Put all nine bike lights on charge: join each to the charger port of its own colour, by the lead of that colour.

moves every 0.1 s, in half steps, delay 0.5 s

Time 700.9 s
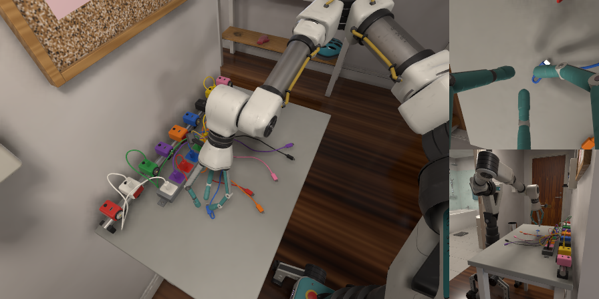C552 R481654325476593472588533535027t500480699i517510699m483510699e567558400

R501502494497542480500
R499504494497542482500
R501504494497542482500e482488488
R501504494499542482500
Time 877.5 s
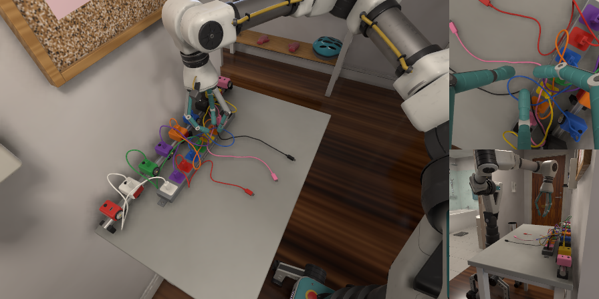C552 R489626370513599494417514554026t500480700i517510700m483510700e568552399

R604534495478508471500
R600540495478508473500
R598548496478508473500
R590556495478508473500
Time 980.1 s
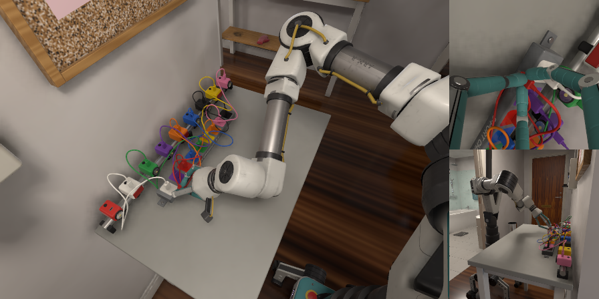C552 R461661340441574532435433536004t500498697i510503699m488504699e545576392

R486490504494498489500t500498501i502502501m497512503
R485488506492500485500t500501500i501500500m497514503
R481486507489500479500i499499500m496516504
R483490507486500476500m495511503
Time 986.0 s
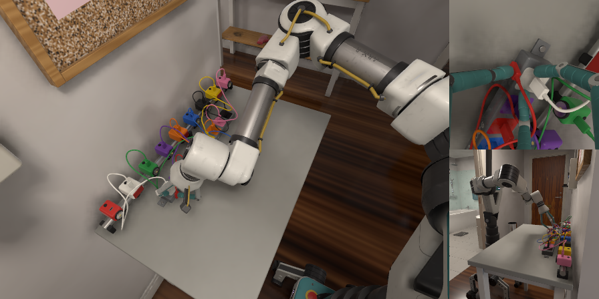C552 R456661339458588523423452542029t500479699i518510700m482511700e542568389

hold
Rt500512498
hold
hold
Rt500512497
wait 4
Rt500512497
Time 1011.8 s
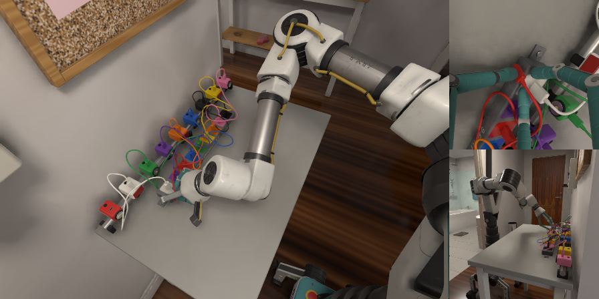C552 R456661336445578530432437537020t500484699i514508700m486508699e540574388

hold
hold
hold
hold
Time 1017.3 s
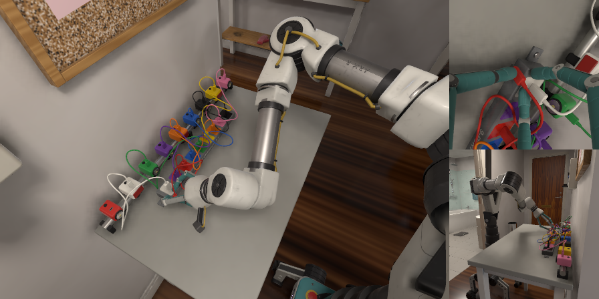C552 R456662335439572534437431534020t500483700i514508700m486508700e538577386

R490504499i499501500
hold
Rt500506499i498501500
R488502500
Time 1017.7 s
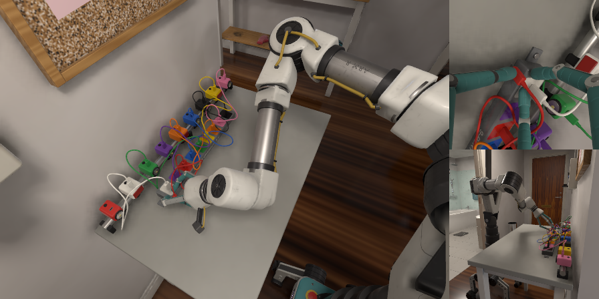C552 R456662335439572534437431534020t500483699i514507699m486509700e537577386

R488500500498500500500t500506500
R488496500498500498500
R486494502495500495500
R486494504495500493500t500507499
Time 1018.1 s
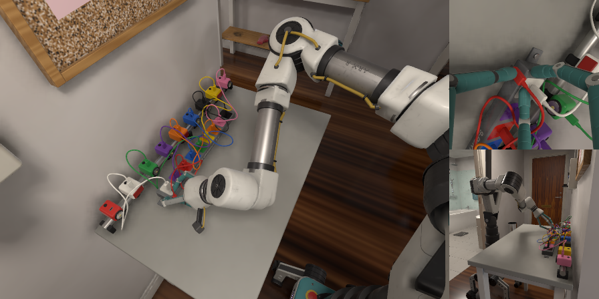C552 R456662335439572534437431534021t500483699i515507699m486509699e537577386

R484492504492500489500m501498500
R485492506492500485500e507470503
R485490506489500481500t500509498
R485490506489500479500
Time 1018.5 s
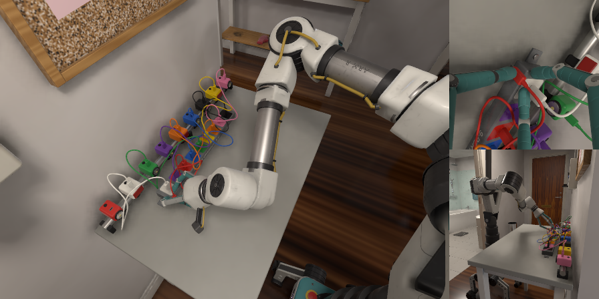C552 R456662335440573533436432535021t500483700i514508699m486508699e537576386

R485490506487500480500t500511497m500500501
R485490506487500480500m500501501
R485490506487502482500t500512496m499501501
R487492506489502483500t500513496m499501501
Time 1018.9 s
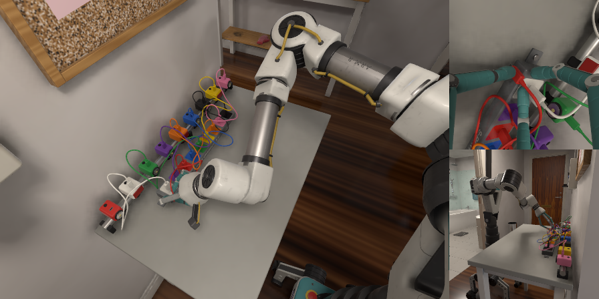C552 R455661335445578530431438537020t500481701i514508699m487506699e538573387

R488492504494500489500
R490494503497500494500t500514495m499501500
Rt500515495
Rm499501500
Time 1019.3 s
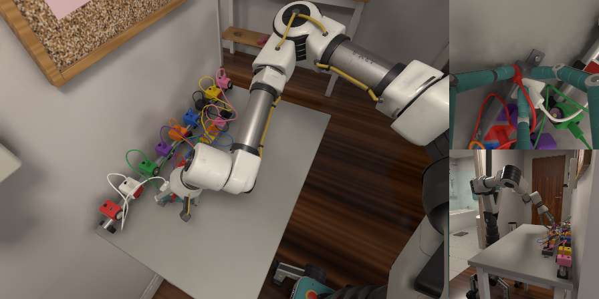C552 R455661335456587524424450541021t500480701i514508699m487506699e539568386

Rt500515496m499501500
hold
Rt500516496
hold
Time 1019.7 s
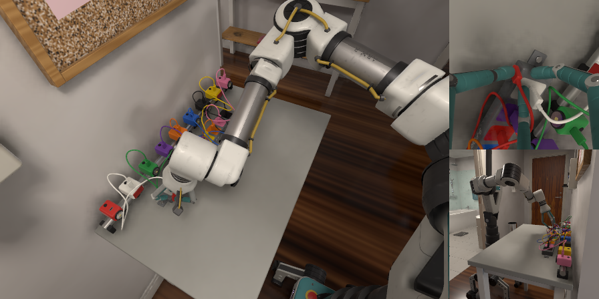C552 R454661335464591520420459544021t500481700i514508699m487507700e538566386

hold
Rt500516496
hold
Rt500517495
hold
hold
hold
Rt500517495
hold
hold
hold
Rt500518495
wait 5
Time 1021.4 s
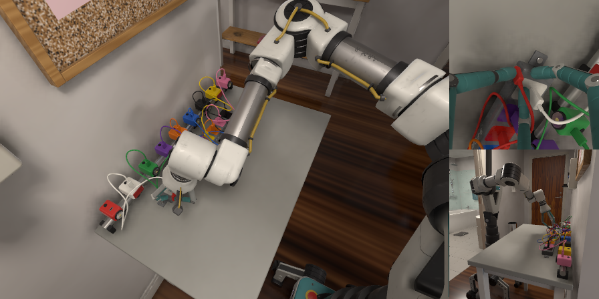C552 R455661335465592519420460544020t500483700i514508699m486508700e538566386

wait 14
Rt500518494
hold
hold
hold
hold
Rt500517495
hold
hold
hold
hold
hold
hold
hold
hold
hold
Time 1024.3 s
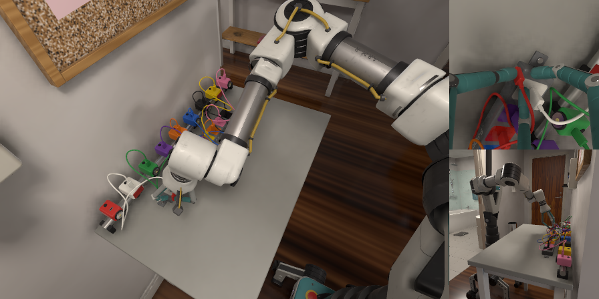C552 R455661335465592519420460544020t500484699i514508699m485508700e538566386

hold
hold
Rt500516496
hold
hold
R491494507497500505500
R491494509491500507500
R492494511487500510500t500517495
R492494511485500510500
R492494511485500508500e534506523
R491494509487502508500
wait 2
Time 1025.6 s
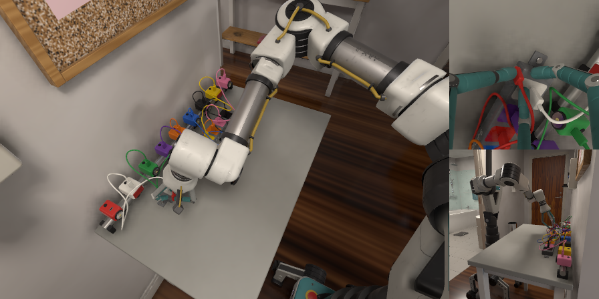C552 R455660335464592517420460545020t500483700i514508699m486508700e540567387

R489496506499500504500t500518494m500499500
hold
hold
hold
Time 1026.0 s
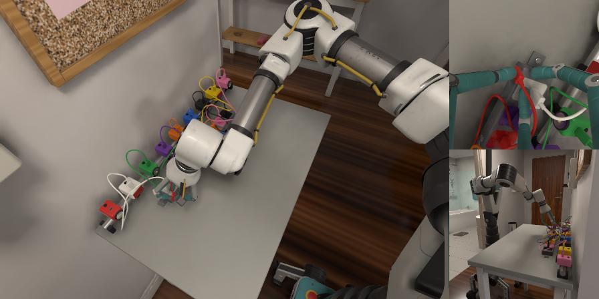C552 R455660335460591508421462548020t500483700i514508699m486509699e545568391

R487496508495500495500t500508497i497499499m503498499
R485494508490498489500t500510497i491495497m509495497
R485494508t500509497
Rm505496498
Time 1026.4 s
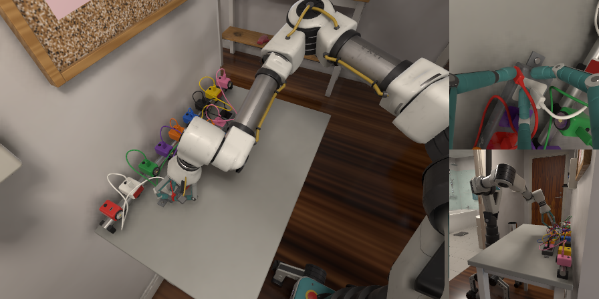C552 R455660335459591507422462549020t500483700i514508699m486509699e547569392

Rt500513497i497498499m503498499
Rt500515496i496498499m504498499
Rt500516495i495497498m505497498
Rt500518495i494497498m506497498
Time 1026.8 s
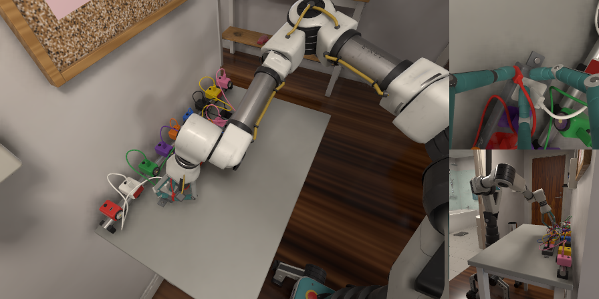C552 R454660336462592504421465550016t500480700i510506698m490506698e547568392

Rt500518495i493497497m507497497
Rt500519495i492497497m508497497
Rt500520494i490496496m510496496
Rt500521493i489496495m511496495
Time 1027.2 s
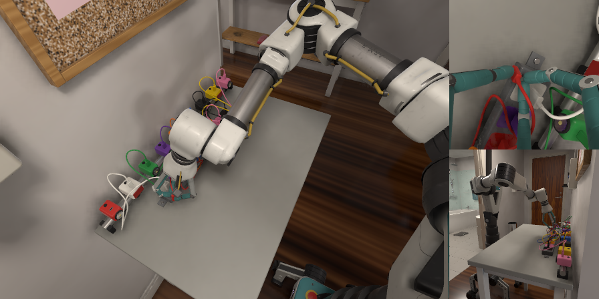C552 R454660336464593502419468550009t500480700i505502696m495503696e547568392

Rt500522493i488495495m512495495
Rt500523492i487495494m513495494
R492494503t500524492i486494493m514494493
Rt500525492i484494493m515494493
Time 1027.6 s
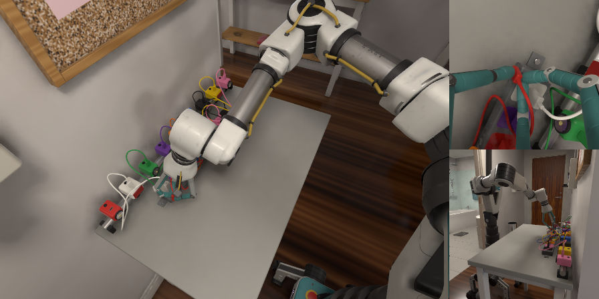C552 R454660336464593502419468550006t500481700i504500696m495501696e547568392

R494494503t500526491i483493492m517493492
Ri482492491m518492491
R496494501t500527490i481491490m519491491
R498492500t500528490i480491490m520491490
R500492500t500529489i478490489m521490489
R502492498t500529489i477489488m523489488
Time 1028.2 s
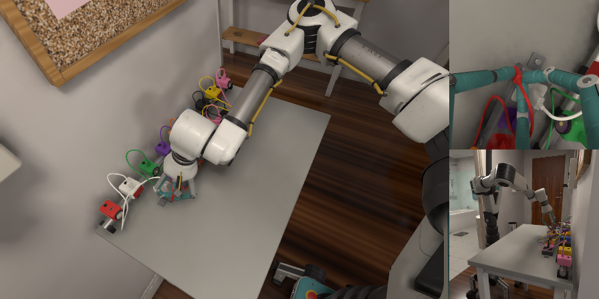C552 R454661336465593502419469550004t500482699i504500696m496500695e547568392

R503492495t500530488i476487487m524487487
R505490495500500500500t500530488i475486486m525486486
R507486493t500530487i474485485m526485485
R509482493t500530488
R509484493
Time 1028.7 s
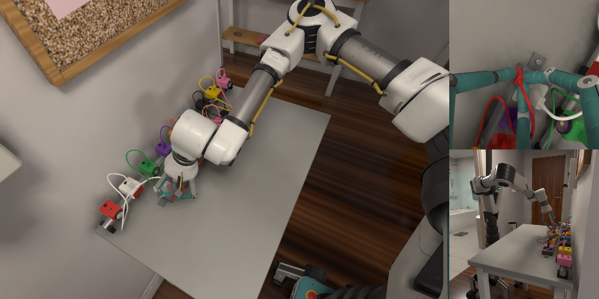C552 R455660336464593502419468550003t500484699i503501696m496501695e547568392

Rt500529488m527485485
Ri474484485m527484485
hold
hold
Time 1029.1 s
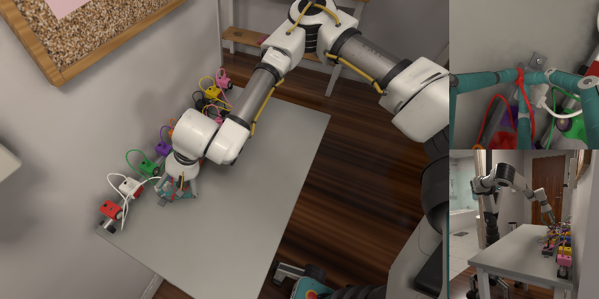C552 R455659335464593502419468550002t500486698i503502696m496502695e548567393

R503486493t500530487i471482483m529483483
R505474491t500531487m530482483
R504456489
R502444486502500498500e501462494
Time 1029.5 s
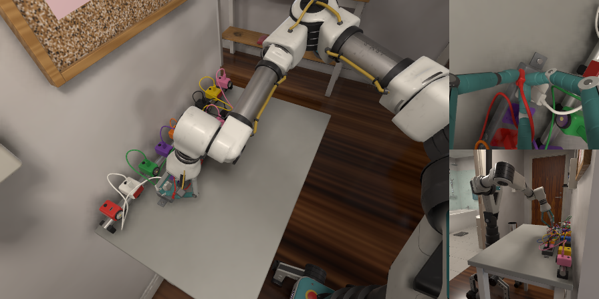C552 R457658335464593502419468550001t500488698i503503696m496503696e548566393

R495430482503500495500m530482482
R485422478503500493500
R474422475505500491500
R462426475504500489500
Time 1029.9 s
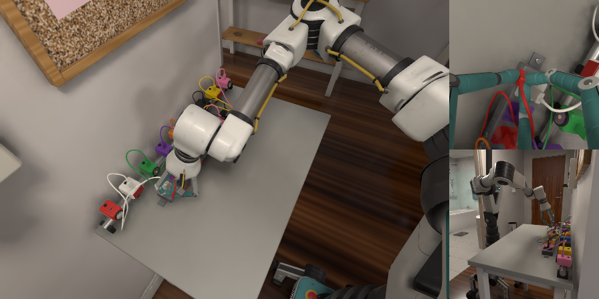C552 R457655334464593502420468550001t500488698i503503696m496503696e548565393

R450434473504500489500
R439442472504498489500
R432456476505498491500e441474440
R424466479507500491500
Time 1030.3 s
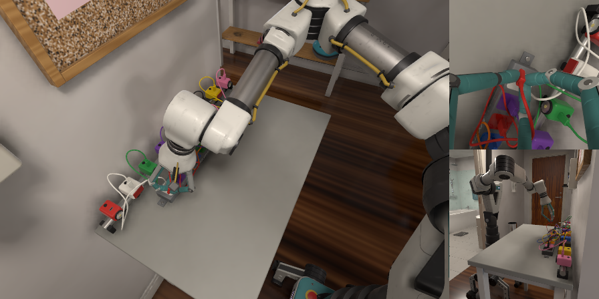C552 R456644332466594503419469550001t500488698i503503696m496503696e547558391

R418482482507500491500
R415490484505500491500
R417506488505500493500
R420516491505500493500
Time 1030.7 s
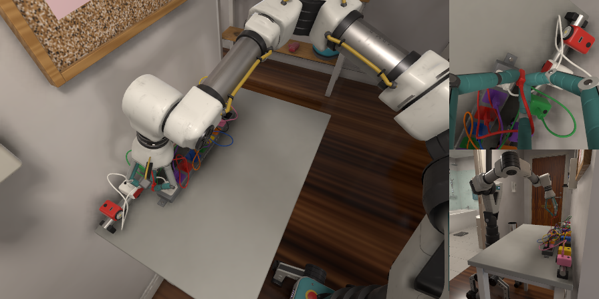C552 R447633328472596505417473548001t500488698i503503696m496503696e539551383

R426526493
R433532496
R449536499502500500500e465530457
R466532501
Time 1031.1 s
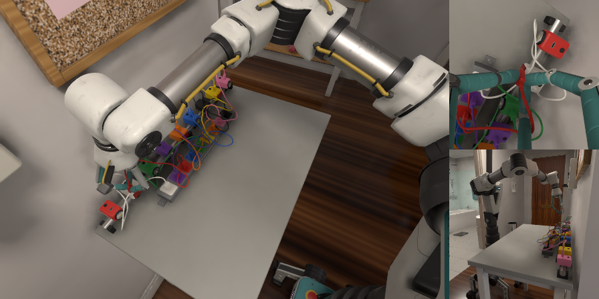C552 R434631325478597508415477548001t500488698i503503696m496503696e528550371

R484522500
hold
hold
hold
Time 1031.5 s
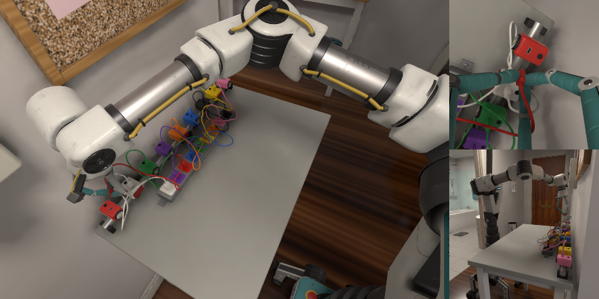C552 R421636324481598510414479547001t500488698i503503696m496503696e518555359

hold
R499500494t500536483i465478477m536478477
R497504490500500498500t500540480i460475472m541476472
R492512485499500494500t500541479i459475471m542475471
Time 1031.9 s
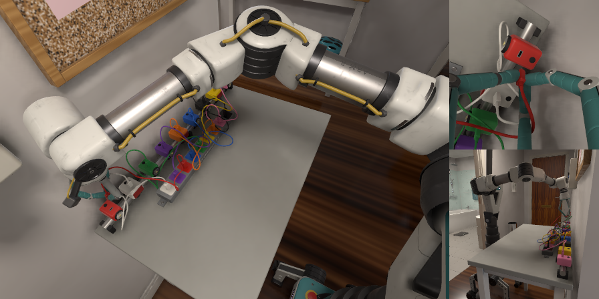C552 R418640325481598510414479547001t500488698i503503696m496503696e515558356

R489518481497500492500
R491522483497502492500
R494522487497502492500
R497518490499502494500
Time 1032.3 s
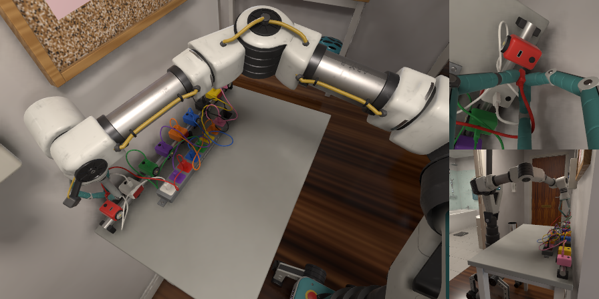C552 R418640325481598510415478547001t500488698i503503695m496503696e515558356

R499514492499500494500
R499506496
hold
R502498498
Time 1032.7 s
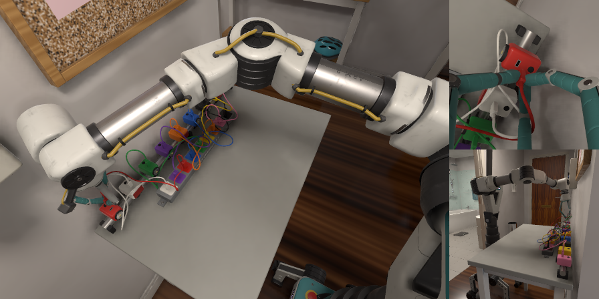C552 R416643322485599509414483548001t500489697i502503695m496503696e512561352

hold
hold
R503498495
R507498493
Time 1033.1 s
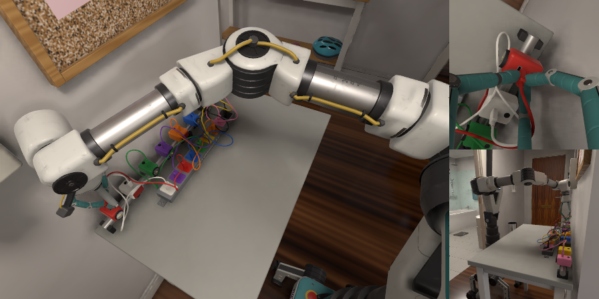C552 R416646321488599508414486548001t500489697i502503695m496503696e511563348

hold
R503500495
R502502498
hold
R502502498
R502502500
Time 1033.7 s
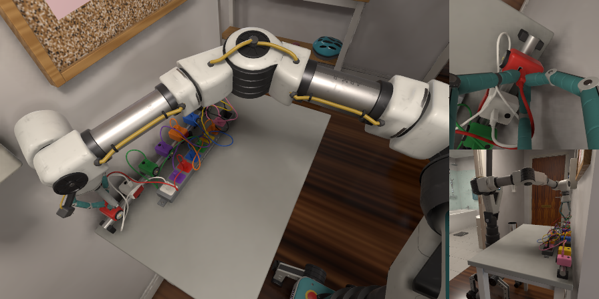C552 R416646321489599508414486548001t500489697i502503695m496503696e511563349

hold
R502504498
hold
hold
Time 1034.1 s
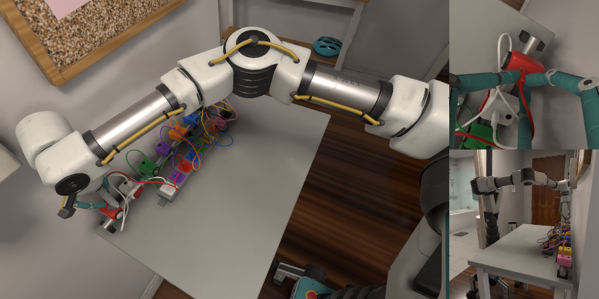C552 R417646321488599508414486548001t500489697i502503695m496503696e511563349

R500502498
hold
hold
R502502498
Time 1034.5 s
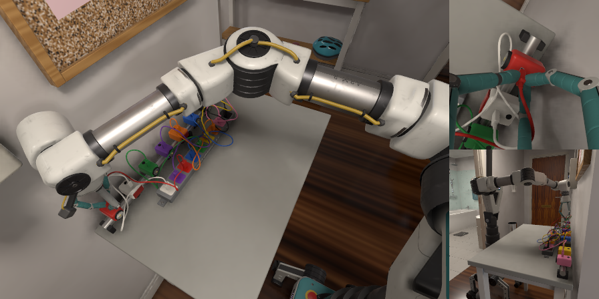C552 R417646321488599508414486548001t500489697i502503695m496503696e511564349

R502504498
hold
R502506498
R502506498
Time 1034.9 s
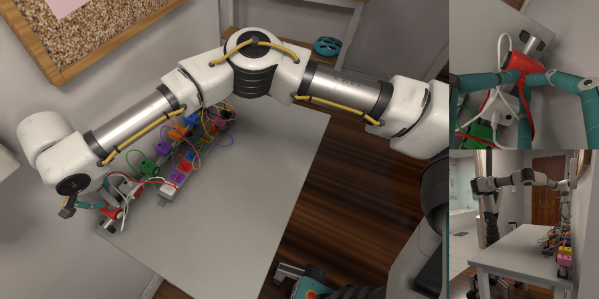C552 R417646321488599508414486548001t500489697i502503695m496503696e511564349

R502508498
R502508498
hold
R502508498
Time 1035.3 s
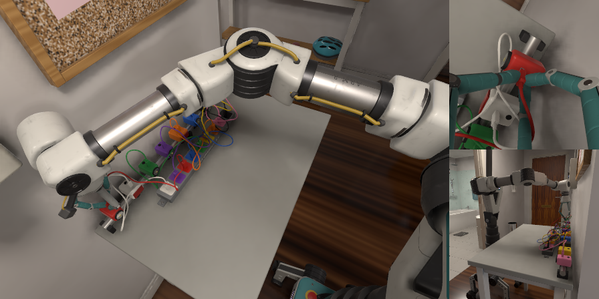C552 R417646321488599508414486548001t500489697i502503695m496503696e511564349

hold
hold
R502506498
R500504498
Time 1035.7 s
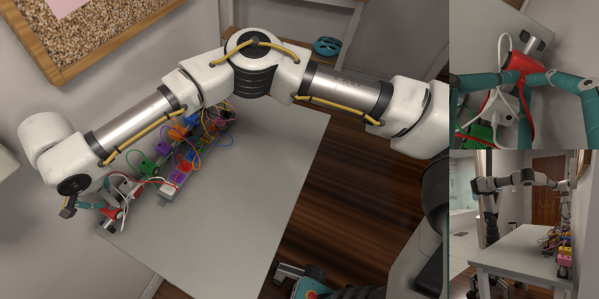C552 R417647321488599508414486548001t500489697i502504695m496503696e511564349

R500502498
R502502498
hold
R504502497
hold
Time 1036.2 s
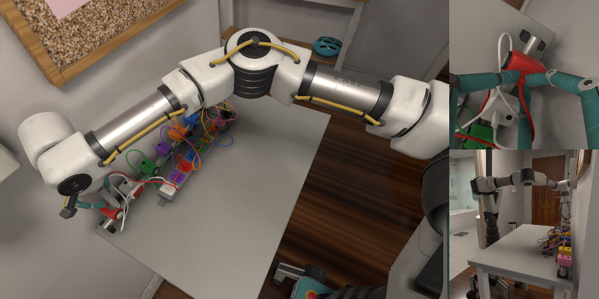C552 R417647321488599508414486548001t500489697i502504695m496503696e511564349

R504502497
hold
R504504497
hold
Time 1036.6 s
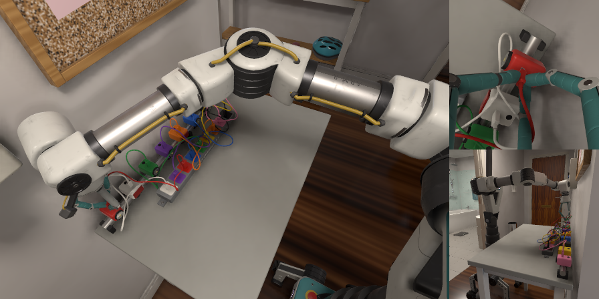C552 R417647321488599508414486548001t500489697i502504695m496503696e511564349

hold
R502502498
R501500496502500498500
R499500496
R499500496504500497500
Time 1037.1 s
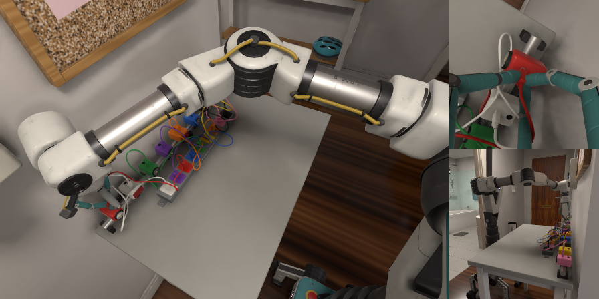C552 R417647321488599508414486548001t500489697i502504695m496503696e511564350

R501500496506500497500
hold
R502500498
hold
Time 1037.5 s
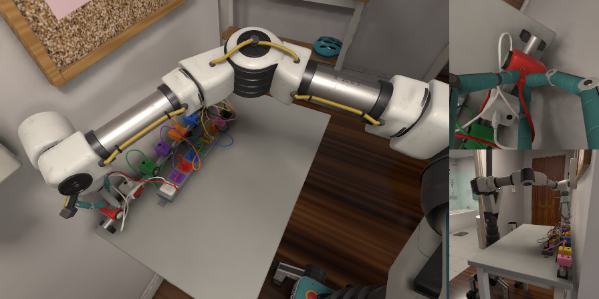C552 R417647321488599508414486548001t500489697i502504695m496503696e511564349

hold
hold
R502502498
R500502498
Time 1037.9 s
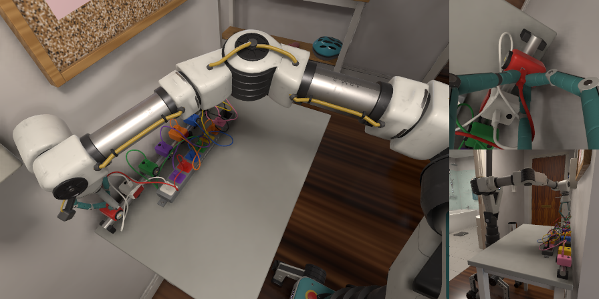C552 R417646321490599511413486548001t500489697i502504695m496503696e510564347

R499502496
R499502496498500500500
R497504496
hold
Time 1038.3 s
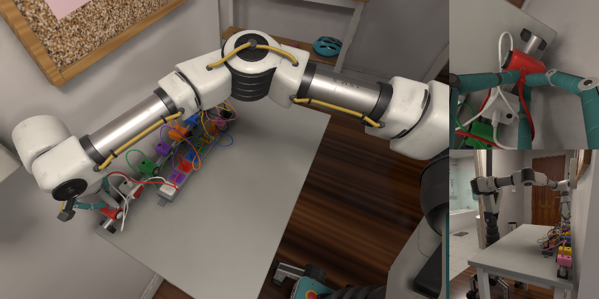C552 R417646321490599511413486548001t500489697i502504695m496503696e510564347

R497504496498500502500
hold
hold
hold
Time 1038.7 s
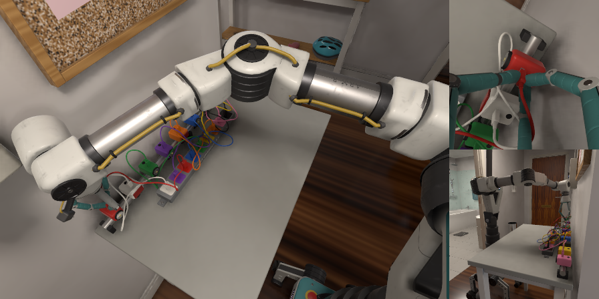C552 R417646321490599510413486548001t500489697i502504695m496503696e510564347

hold
R499504494
R499506494
hold
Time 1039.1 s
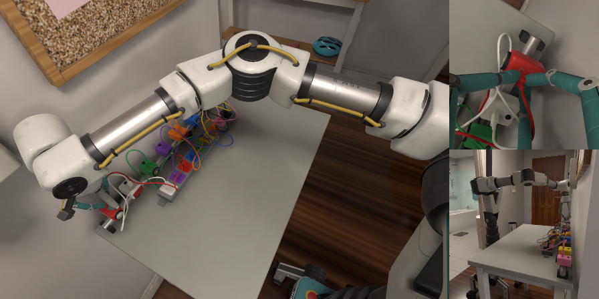C552 R416646321489599509413486548001t500489697i502504695m496503696e510564347

R499508494
R499510494498500500500
hold
R499512494
